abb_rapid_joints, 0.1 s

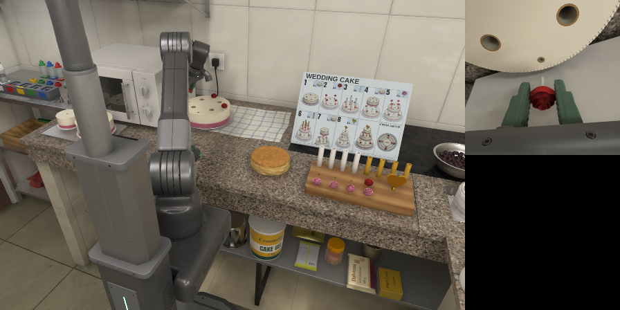R joints -24 63 33 20 69 -56, 764 320 127, 11 40 -91, -97 26 0, 27. Torso joints 484. Base. Camera -577 -417 743, 78 30 -54, 35 -94 -1
MoveAbsJ [-23.6,63.4,32.7,20.5,69.1,-56.3], vmax, fine, tool0;
g_MoveTo 26.7;
Set_torso [484.3];
Set_base [0.0,0.0,0.0];

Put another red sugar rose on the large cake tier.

MoveAbsJ [-24.0,63.6,32.4,19.1,69.3,-55.6], vmax, fine, tool0;
g_MoveTo 21.6;
